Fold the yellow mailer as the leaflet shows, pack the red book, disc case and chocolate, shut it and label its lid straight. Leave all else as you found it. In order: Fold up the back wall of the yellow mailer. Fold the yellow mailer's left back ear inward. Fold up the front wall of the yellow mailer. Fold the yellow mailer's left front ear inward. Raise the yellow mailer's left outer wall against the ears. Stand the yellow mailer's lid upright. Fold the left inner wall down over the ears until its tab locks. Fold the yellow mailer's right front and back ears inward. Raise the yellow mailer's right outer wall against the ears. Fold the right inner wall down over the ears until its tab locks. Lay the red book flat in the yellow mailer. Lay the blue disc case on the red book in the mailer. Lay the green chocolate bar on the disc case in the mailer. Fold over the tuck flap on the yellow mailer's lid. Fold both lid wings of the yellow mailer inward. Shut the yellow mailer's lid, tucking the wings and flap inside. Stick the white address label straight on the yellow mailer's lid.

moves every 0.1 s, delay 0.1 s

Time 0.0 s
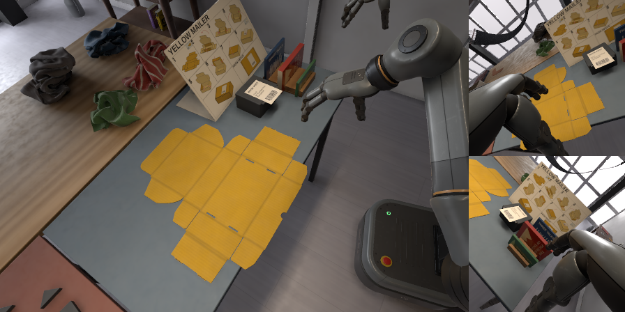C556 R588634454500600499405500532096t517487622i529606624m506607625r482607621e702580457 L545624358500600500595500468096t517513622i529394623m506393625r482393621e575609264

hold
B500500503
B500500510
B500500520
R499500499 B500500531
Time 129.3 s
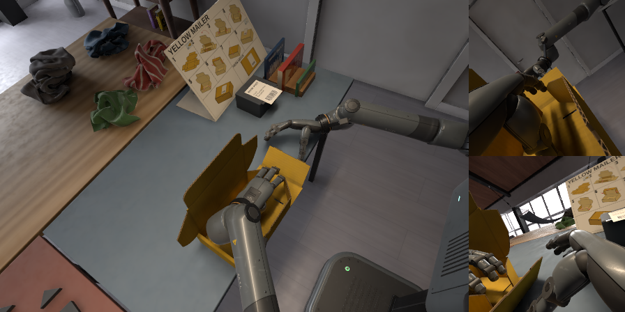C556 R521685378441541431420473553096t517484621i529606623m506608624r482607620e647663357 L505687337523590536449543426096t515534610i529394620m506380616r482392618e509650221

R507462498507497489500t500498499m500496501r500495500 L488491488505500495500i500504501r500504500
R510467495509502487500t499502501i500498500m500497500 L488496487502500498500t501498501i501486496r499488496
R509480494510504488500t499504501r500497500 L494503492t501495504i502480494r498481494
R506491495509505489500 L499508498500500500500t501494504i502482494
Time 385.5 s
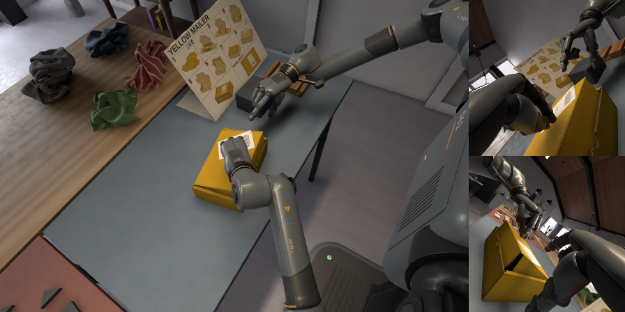C556 R504667397453580464437441450065t517491623i529601625m506544575r487540567e615605408 L484665360486588545525547415000t511455621i523458620m506455564r486457556e523654235

R506507508503495496500 Lm500501504r500501503
R506507508502494496500 Lt502496498i500503498m500500503r500501503
R505507508502494496500 Lt503482492i499517491
R503509505502496497500 Lt505472486i498527483m500500499r500500499
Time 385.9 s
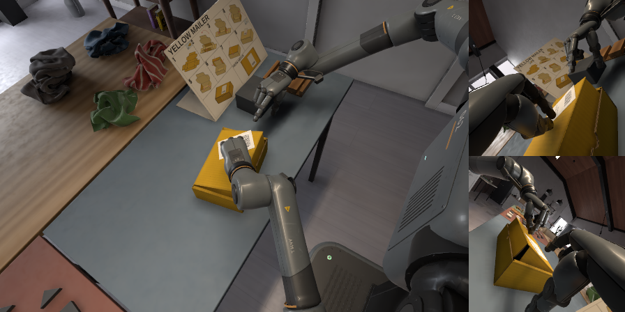C556 R507671400461584463439446442065t517491623i529601625m506544575r487540567e611604409 L484665360486588545525547415000t512461623i524452623m506456567r487458560e523654235

R501509502502497498500 Lt504480491i499520489m500500497r500499497
R499509499 Lt503495498i500504497
R496508497 Lt502506503i501492504m500500497r500499498
R495509496 Lt501513506i501486506m500500497r500499498
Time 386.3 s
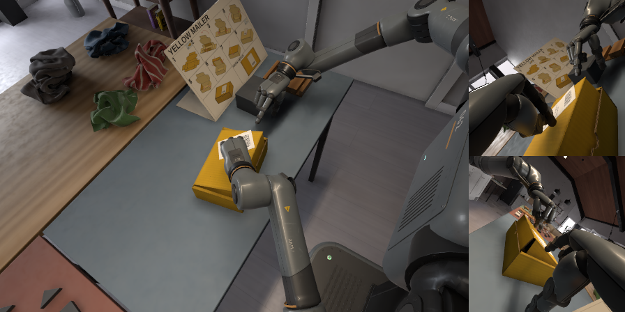C556 R507675401465586463440449438065t517491623i529601625m506544575r487540567e607605409 L484665360486588545525547415000t511449617i522466616m506455566r487458558e523654235

R495508496 Li501487506
R496505496 Lm500500501r500501501
R496502496 Lm500501503r500501503
R496500495 Lt501504501m500501504r500501504
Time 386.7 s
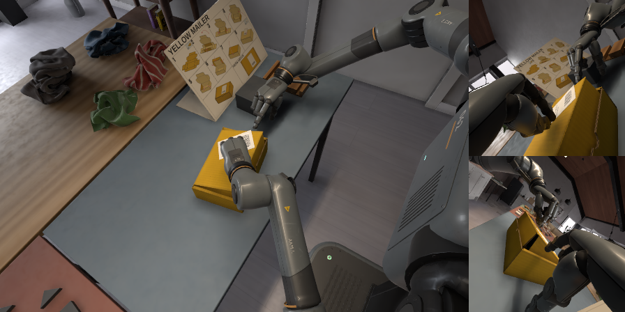C556 R505678399465586463440450438065t517491623i529601625m506544575r487540567e605607408 L484665360486588545525547415000t510458622i523455621m506455564r486457556e523654235

R496500495 Lt501496499i500503499m500500503r500501503
Lt503482493i499517492m500500502
Lt505472485i498527483m500500499r500500499
Lt504476488i498522486m500500497r500499497
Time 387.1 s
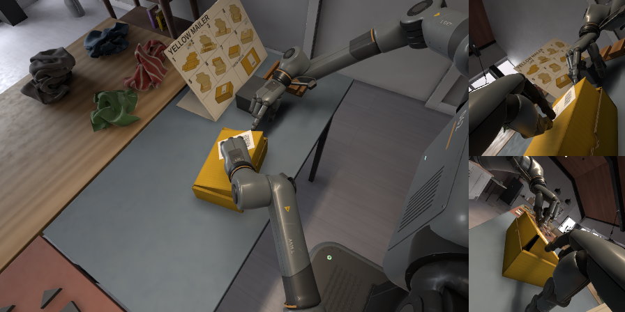C556 R504678398465586463440450438065t517491623i529601625m506544575r487540567e605608408 L484665360486588545525547415000t511459622i523455621m506456568r487459560e523654235

Lt503492496i499507495
Lt502503503i501494503m500500497r500499498
R499500499 Lt501510506i501487507m500500497r500499498
R499500498 Lt501513506i501485507r500499498
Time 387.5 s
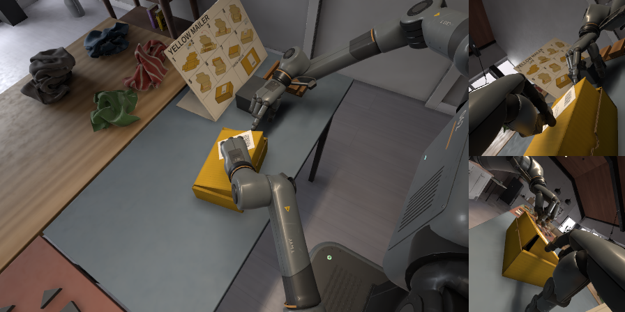C556 R504678398465586464440450438065t517491623i529601625m506544575r487540567e605608408 L484665360486588545525547415000t511449618i522466615m506455566r487458557e523654235

R499500498 Lm500501500r500500501
R499500498 Lt501509503m500501502r500501503
Lm500501503
R499499498i500501500 Lt501497499i500503499m500500504r500501503
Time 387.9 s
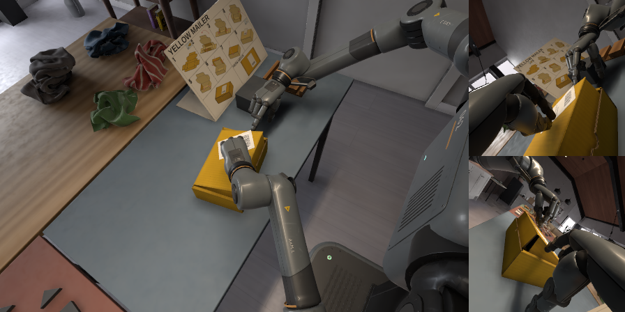C556 R504678397465586463440449438065t517491623i528600625m506544575r487540567e605608408 L484665360486588545525547415000t511460623i524453622m506456565r486457557e523654235

R499498499 Lt503482492i499517491
R499497499 Lt506471485i498527484m500499500r500501500
R499497499i500503499 Lt505476488i498522487m500500497r500499497
R499497499 Lt504492496i500507496m500500497
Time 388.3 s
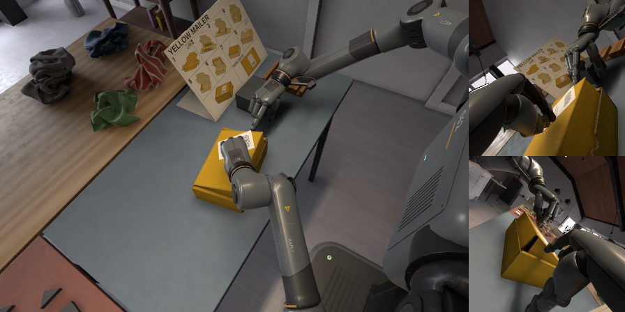C556 R503677397465586464440450438064t517491623i528599626m506544575r487540567e605607408 L484665360486588545525547415000t511451619i523463617m506455568r487458560e523654235

R499497499i500504499 Lt502503503i500495503m500500497
R499498499i500504499 Lt502510505i501488505r500499498
R499498499500499500500 Lt501513506i501486506m500500497r500499498
R499498499i500504499 Lm500501499r500500501
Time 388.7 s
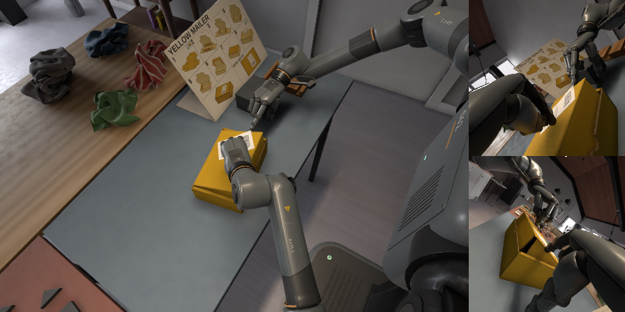C556 R503677397465586464440450438065t517491623i528600625m506544575r487540567e605607408 L484665360486588545525547415000t511450619i523463617m506454565r486457557e523654235

R499498498500500500500 Lm500501502r500501503
R499498498 Lm500501504r500502504
R499498499
Lt501489496i499510495m500500503r500501502
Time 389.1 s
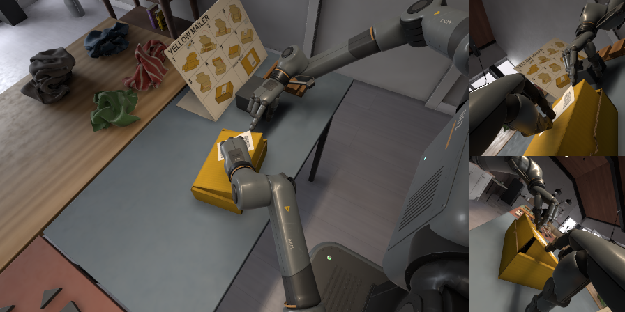C556 R502676396466587463440450437065t517491623i529601625m506544575r487540567e604607408 L484665360486588545525547415000t511461624i524452622m506456566r487458559e523654235

Lt504476489i498522488m500500501
Lt505471484i498526483m500500498r500499499
Lt505483492i499515491m500500497r500499497
R499499500 Lt503498500i500499500m500500497
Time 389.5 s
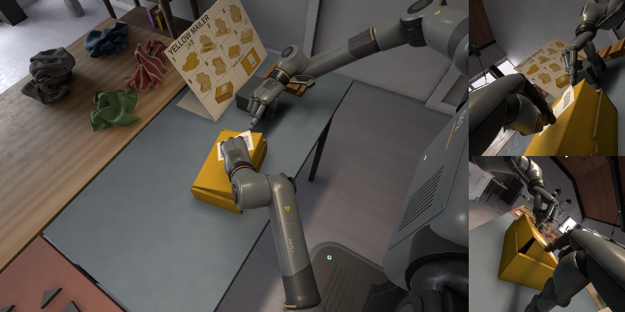C556 R502676396466587463440450437065t517491623i529601625m506544575r487540567e604607408 L484665360486588545525547415000t511449618i522466615m506455567r487459560e523654235

R499498499 Lt502507505i501491505m500500497r500499498
R499498499 Lt501513506i501485506r500499498
R498498499 Lt501513506i501487506m500500498
R498497499 Lt500511504m500501501r500501501
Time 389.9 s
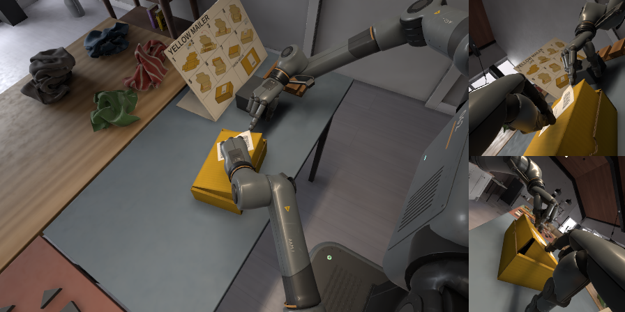C556 R502675396466587463440450437065t517491623i529601625m506544575r487540567e604606408 L484665360486588545525547415000t511451620i523462617m506454564r486457557e523654235

Lm500501503r500501503
R499498499 Lt501503501i500497501r500501504
Lt503489495i499510495m500501503r500501503
Lt505476488i498522488m500500501r500501501
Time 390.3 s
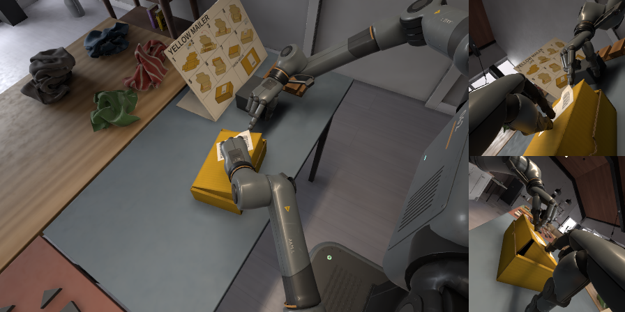C556 R501675396466587463440450437065t517491623i529601625m506544575r487540567e604606408 L484665360486588545525547415000t511462624i524452622m506455566r487458559e523654235

Lt506471484i498526484m500500499r500500499
Lt505483492i499516491m500500497r500499497
R499499499 Lt503498500i500500499m500500497
R498499498 Lt502506505i501492504m500500497r500499498
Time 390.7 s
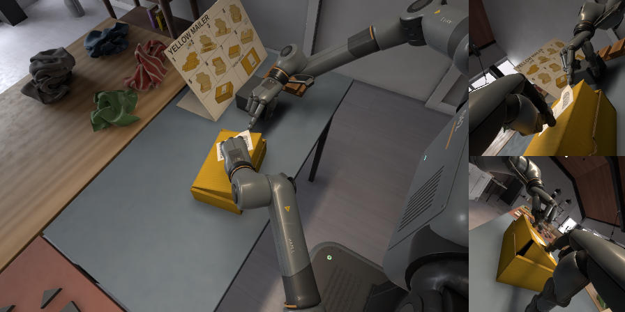C556 R501674396466586463440450437065t517491623i529601625m506544575r487540567e604606408 L484665360486588545525547415000t511447617i522467614m506455566r487458559e523654235

R498499498i500503498 Lt501513506i501486506r500499498
R498498498 Lt501512506i501487506m500500498
R498498498 Lm500501501r500501501
R498498498 Lm500501503r500501503
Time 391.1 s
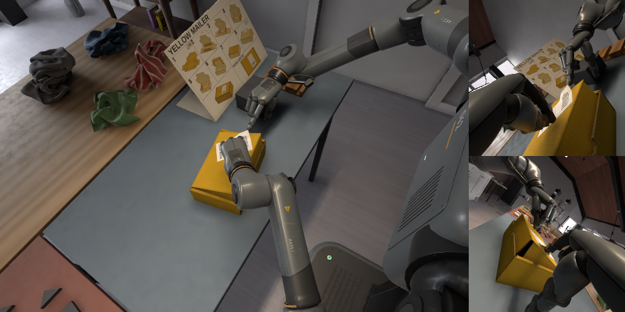C556 R501674395466586463440450437064t517491623i528600626m506544575r487540567e604606408 L484665360486588545525547415000t510455622i523458618m506455564r486457556e523654235

Ri501506497 Lt501503501m500501504r500501504
Ri501507497 Lt501495498i500504498m500501503r500501503
Ri501508496 Lt504482492i499517492
Ri501509496 Lt505471484i498526484m500500499r500500499
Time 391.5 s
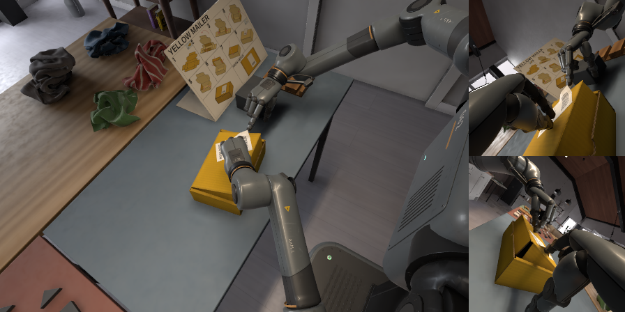C556 R500674395466586463440450437064t517491623i528598626m506544575r487540567e604606408 L484665360486588545525547415000t511460624i524452621m506456567r487458560e523654235

Ri501510495 Lt505477488i499521487m500500497r500499497
R499500499i501511495 Lt503491496i499507496m500500497
R499500498i501510495 Lt502503503i501495503m500500497r500499497
R498499497i501510495 Lt501510505i501488505
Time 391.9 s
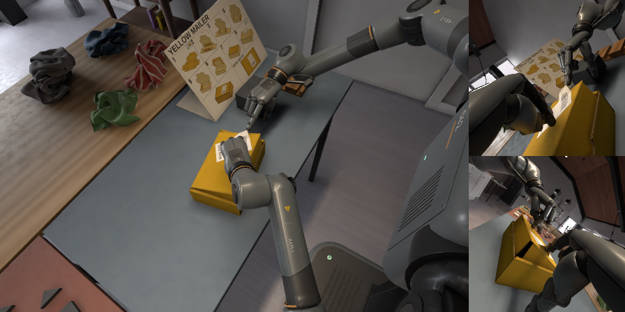C556 R500674395466586463440450437066t517491623i529602625m506544575r487540567e603606408 L484665360486588545525547415000t511448618i522466615m506455566r487458558e523654235

R498499497i501509495 Lt501512505i501487505m500500497r500499498
R498499497 Lm500501500r500500501
Ri501507496 Lt501508503m500501502r500501503
R499500499i501506496 Lt501505502m500501504r500501504
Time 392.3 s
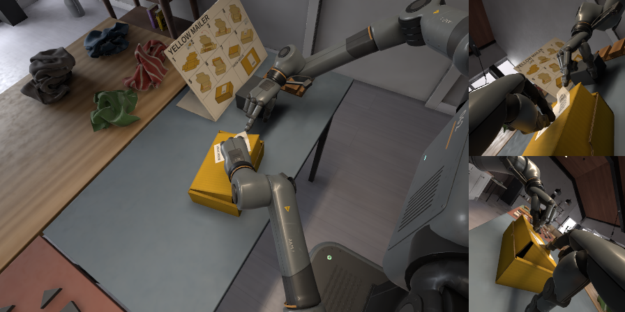C556 R499674394466587464440450437068t517491623i529606623m506544575r487540567e603606408 L484665360486588545525547415000t510456623i523457619m506455564r486457556e523654235

R499500499i501506496 Lr500501503
Ri500506496 Lt501496499i500504499m500500503r500501502
Ri500505496 Lt504483492i499516492m500500501
Rt500505501i500502499 Lt505471485i498526485m500500499r500500499
